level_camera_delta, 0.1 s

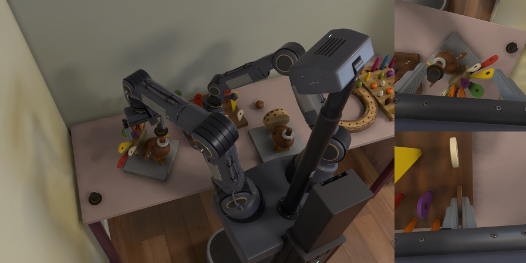R 50 1236 990, -12 99 -6, 41 0 -91, 6. L -177 978 753, 0 100 0, -91 0 -42, 110. Base. Camera 1318, 0 79 61, 100 0 0

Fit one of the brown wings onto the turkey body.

R502477500500500501494 L500500500500500500500 B500500500
